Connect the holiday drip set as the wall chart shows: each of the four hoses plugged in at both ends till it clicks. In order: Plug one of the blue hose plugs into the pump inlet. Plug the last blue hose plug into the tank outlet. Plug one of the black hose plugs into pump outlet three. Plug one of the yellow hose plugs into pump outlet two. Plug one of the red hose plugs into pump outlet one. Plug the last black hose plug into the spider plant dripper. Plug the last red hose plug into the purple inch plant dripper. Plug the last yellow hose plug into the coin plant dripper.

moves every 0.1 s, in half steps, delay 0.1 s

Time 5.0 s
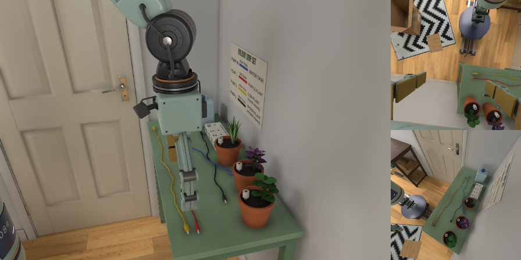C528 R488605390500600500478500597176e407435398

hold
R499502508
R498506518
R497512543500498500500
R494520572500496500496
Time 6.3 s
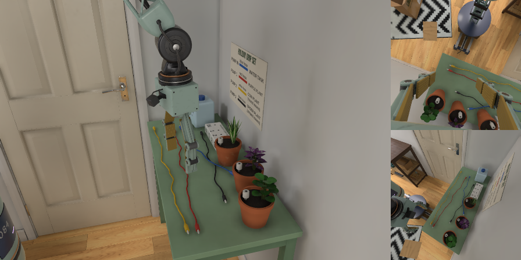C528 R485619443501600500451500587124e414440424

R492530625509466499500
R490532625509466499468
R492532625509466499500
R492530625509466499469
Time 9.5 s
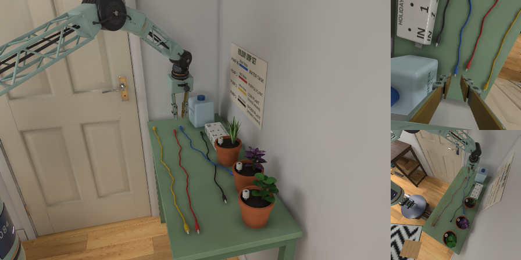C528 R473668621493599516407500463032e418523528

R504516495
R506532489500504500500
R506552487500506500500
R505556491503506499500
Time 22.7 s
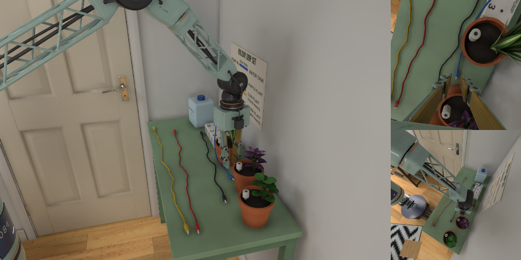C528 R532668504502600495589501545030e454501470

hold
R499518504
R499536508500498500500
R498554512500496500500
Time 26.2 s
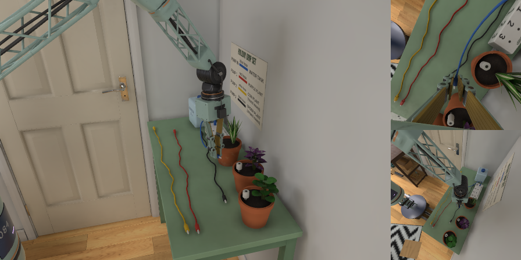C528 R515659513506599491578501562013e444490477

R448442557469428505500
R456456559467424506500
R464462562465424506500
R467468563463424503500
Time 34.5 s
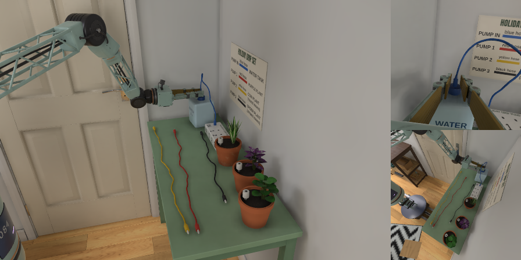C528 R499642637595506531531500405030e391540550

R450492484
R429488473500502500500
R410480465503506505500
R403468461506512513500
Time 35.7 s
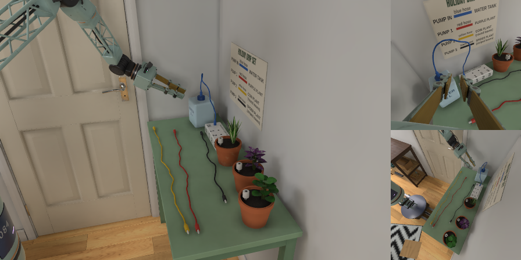C528 R477634616586551499478535409030e375504543

R541528484527534546500
R541530484528532545500
R539530483526530544500
R538530485526528544500
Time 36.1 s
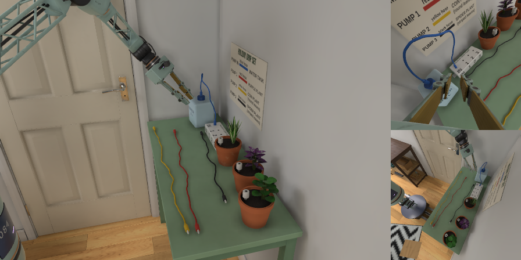C528 R486641612563577492443539428030e389503536

R538532487527530542500
R536536484527530542500
R535538484526530544500
R535538482528530545500
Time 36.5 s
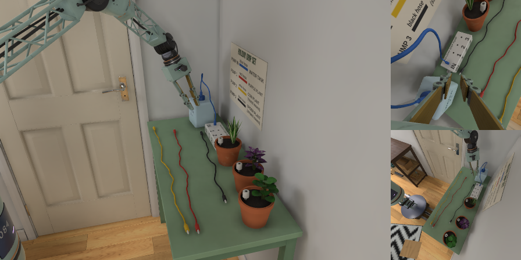C528 R495649609532595498415527455030e410509527

R533546481528530545500
R534556479528530543500
R529562480524526537500
R523560480519520527500
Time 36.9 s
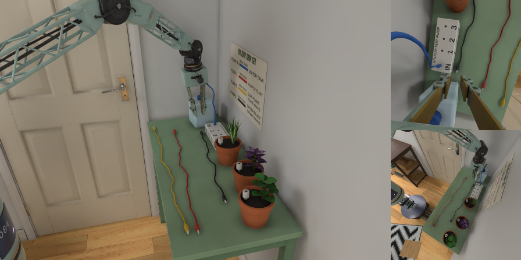C528 R502659605504599512402506479030e428520518

R512550483512512516500
R504532487506504508500
R500516494
hold
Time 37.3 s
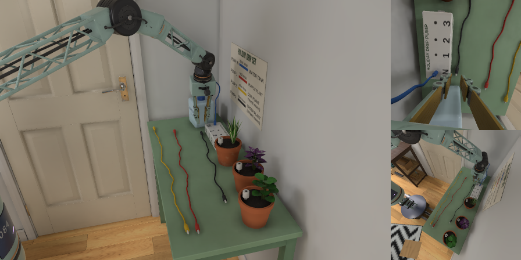C528 R504667603497598517401500484030e434526515

hold
hold
R497510495498500493489
R495520490495500484500
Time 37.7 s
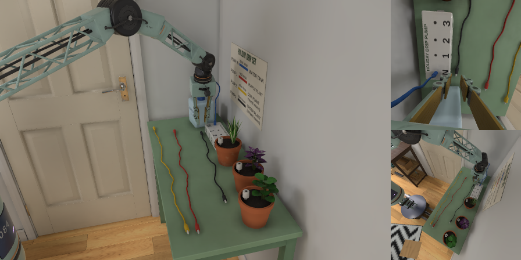C528 R504667603498599517401500484030e434526515

R492526487492502472500
R492530487490502465500
R490534491488500465500
R494536494489502467500
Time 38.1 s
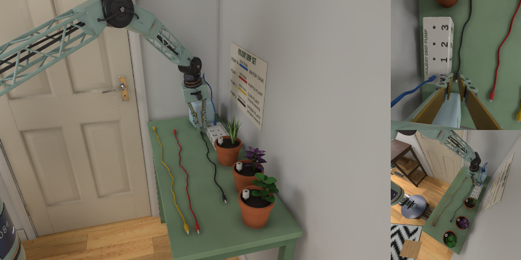C528 R502673600517598512403519484019e427520519

R499540497493502477500
R500538500495500488500
R502530501
R502516501498500499500
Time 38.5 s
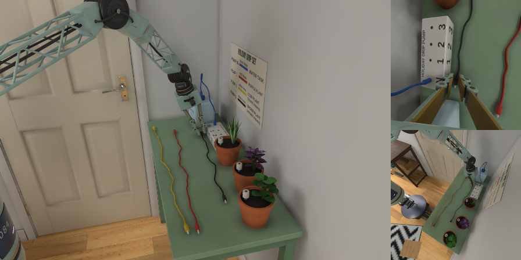C528 R502682600530595508406530484019e421521524

R499506497499500508500
R496506499503500518500
R496504499503498522500
R494502498503498522500
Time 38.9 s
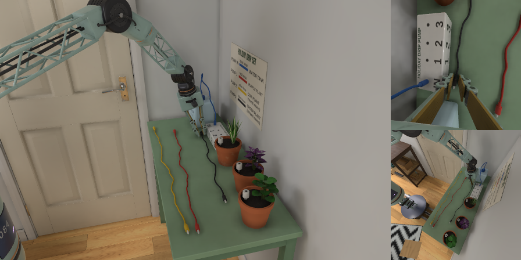C528 R501683599522597508404523484019e424525524

R494502500505498523500
R494502500505498523500
R494504500503498524500
R494504498503500522500
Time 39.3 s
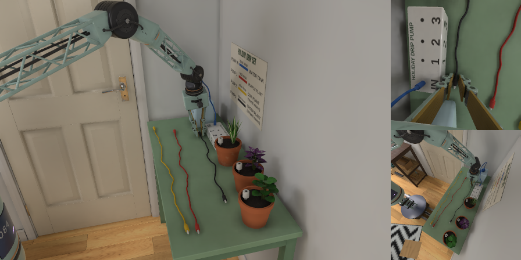C528 R500684600504599510402506483019e431531520

R498504499504500514500
R498504499
hold
R500504500500500500491
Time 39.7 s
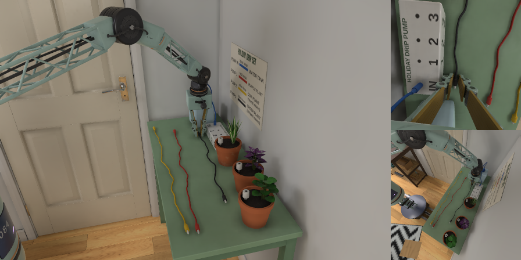C528 R499684599498599512401500483019e434534519

R500504500500500500481
hold
hold
hold
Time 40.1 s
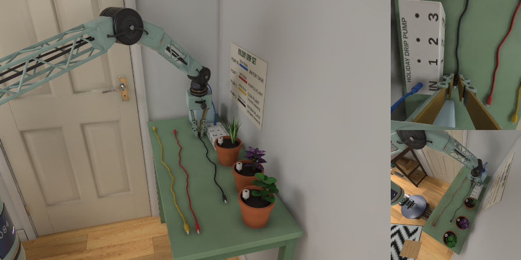C528 R499684599498599512401500483014e434534519

hold
hold
hold
R501494498
R501482496498498499500
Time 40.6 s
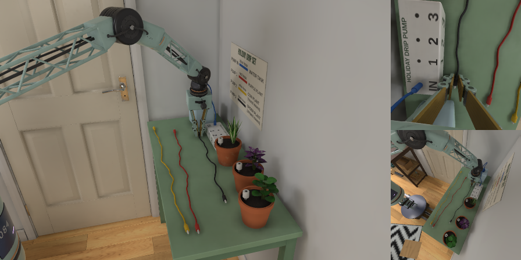C528 R499684599498599512401500483013e434533519

R504460495494494494500
R507442492487490488500
R511436487476484478500
R514440481467478471500
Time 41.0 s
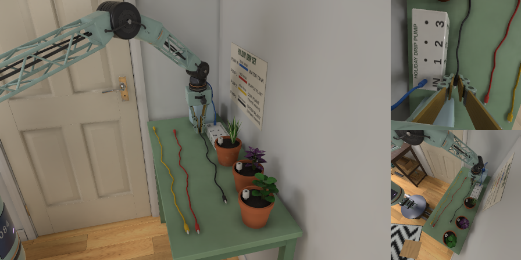C528 R501674598504600507403505477013e429525520

R517448480461474464500
R519452479460474462500
R522460478458474459500
R525462474459472458500
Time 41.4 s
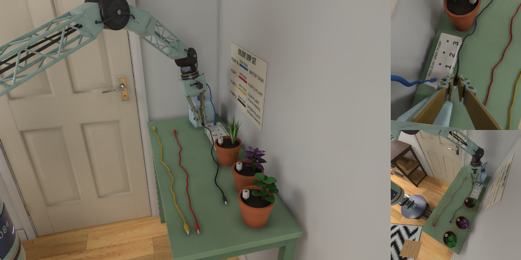C528 R504665594524596488411517458013e421522525

R527464473459470458500
R529466469458472459500
R529474467460474460500
R530478465461472458500
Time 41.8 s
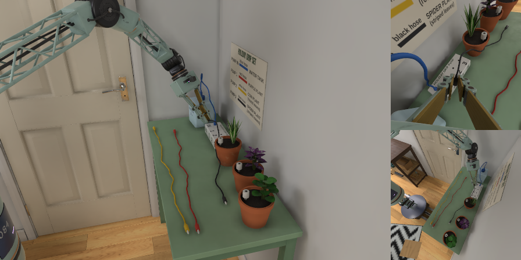C528 R510657587553580471428524434013e411521532

R532482464461470458500
R532488464460472460500
R532498464462472461500
R532508464463472459500
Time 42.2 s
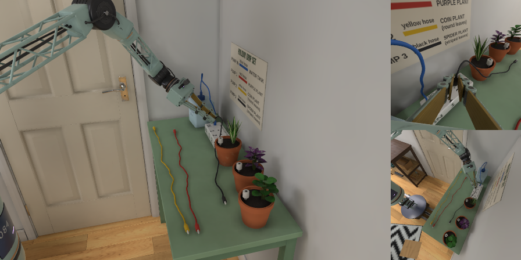C528 R516653579578553467451519415013e407525536

R532522464464474461500
R529536467465476464500
R525546474476480471500
R519548481483486480500
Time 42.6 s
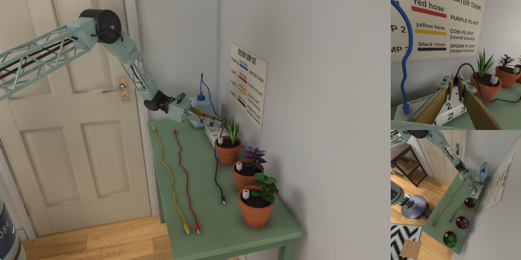C528 R523658571594523474472505404013e410539539

R512538487
R506522494497498497500
R501510496
hold
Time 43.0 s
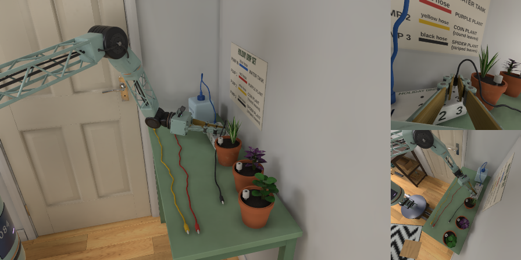C528 R526666568597512479479500402013e414552539

hold
hold
hold
R502506501
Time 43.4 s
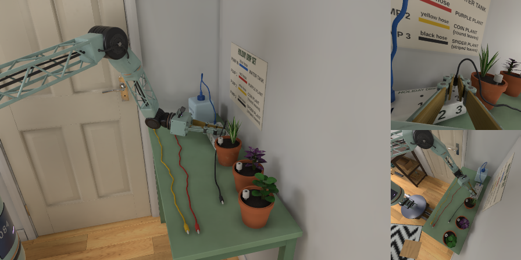C528 R526666568597513479479500402013e414552539

R503514503501498498500
R501516503
R500514500
R500514500
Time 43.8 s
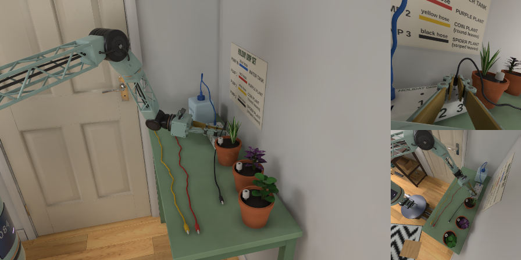C528 R527668568597512479479500402013e414554540

R500514500
R502518501
R502522501501500503500
R502526501501500504500
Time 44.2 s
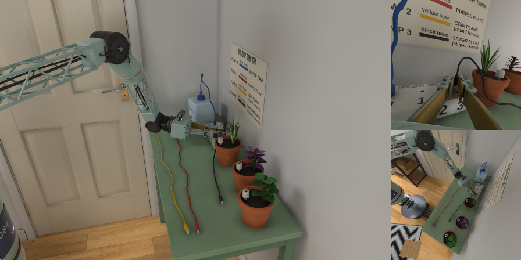C528 R526670568597511479479500402013e414557540

R502526501
R503528499
R503530499502498507500
hold
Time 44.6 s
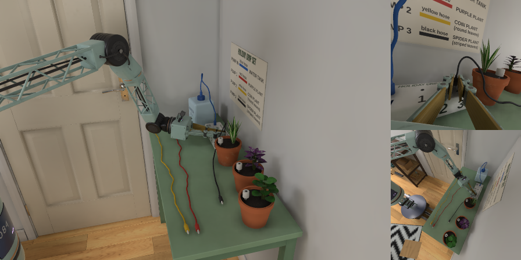C528 R526671568597510479479500402013e414559540

hold
R503532499
R503536499
hold
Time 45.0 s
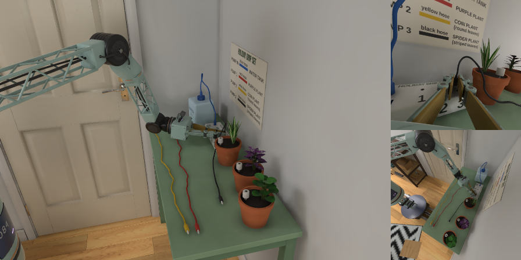C528 R526671568597511479479500402013e414559540

hold
hold
R502516501
R502506501501500504500
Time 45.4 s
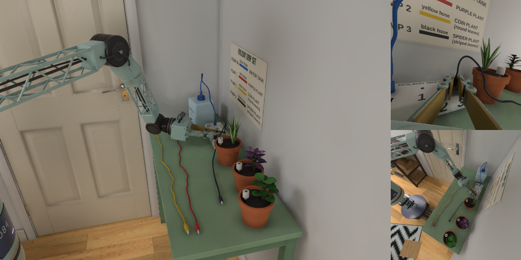C528 R526672568597511479479500402013e414559540

R502500501
R502496501
hold
R502496501500498500500
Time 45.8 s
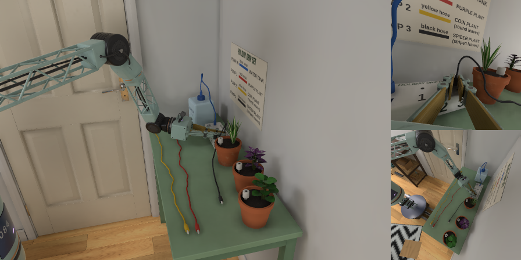C528 R526672568597512479479500402013e414557540

hold
hold
R500496500501502498517
hold
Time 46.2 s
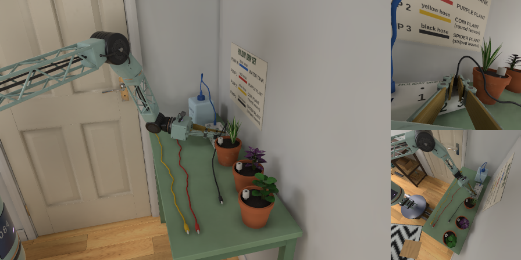C528 R526672568597513480480500402013e414557540

hold
hold
hold
hold
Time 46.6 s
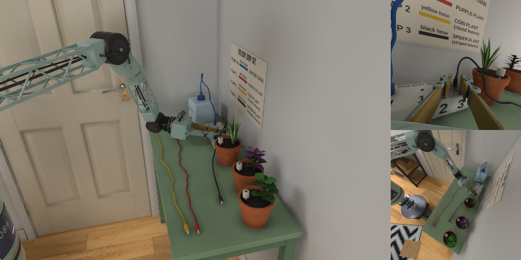C528 R526671568597512479479500402030e414557540

hold
hold
R491500501
R477498505
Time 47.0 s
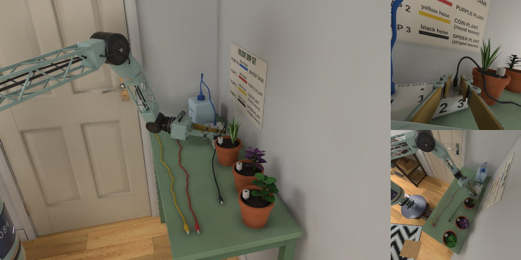C528 R526672568597512479479500402030e414557540

R450494511
R427488517501502503500
R407476523508506509500
R399464527514512515500
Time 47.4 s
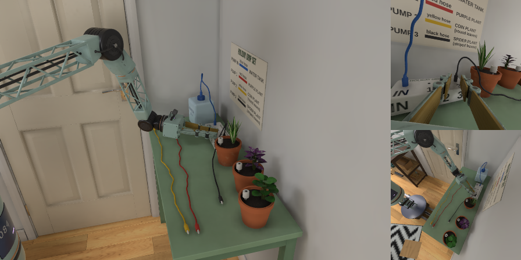C528 R511669572597515479479502402030e404550545

R405456528521520526500
R418454528529526534500
R428454529533530540500
R432458535537530543500
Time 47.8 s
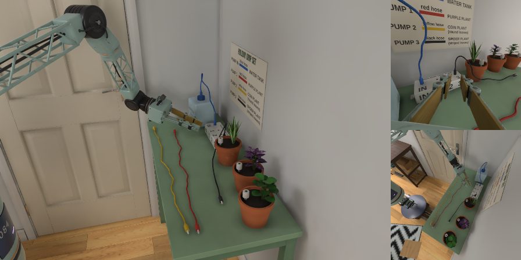C528 R493659578587539471462515409030e392527545

R434468542539530544500
R433476546539528544500
R434490550537528543500
R434498550537528543500
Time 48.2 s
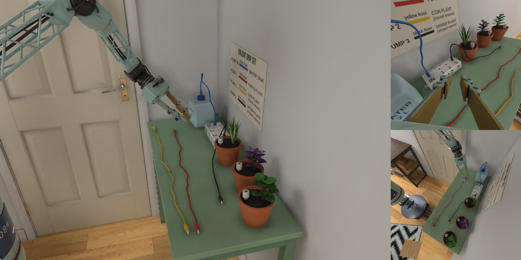C528 R478654587565570470439525425030e388509540

R434508555539526544500
R435512553539526544500
R437514553539526544500
R439518552539526544500
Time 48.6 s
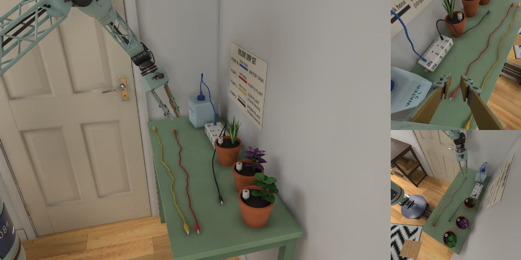C528 R464657599537591482419522445030e391503535

R439520552539524542500
R439520552539524542500
R435520553536522539500
R432520554533520536500
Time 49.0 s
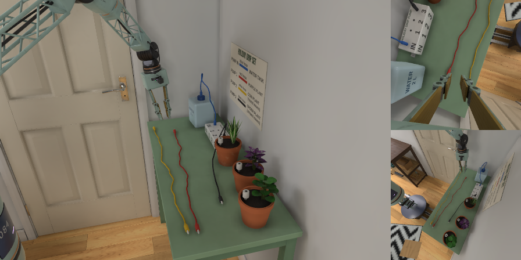C528 R450661610510599502407511465030e397500531

R434522550526516529500
R442524543521510521500
R459520531513506512500
R476512517
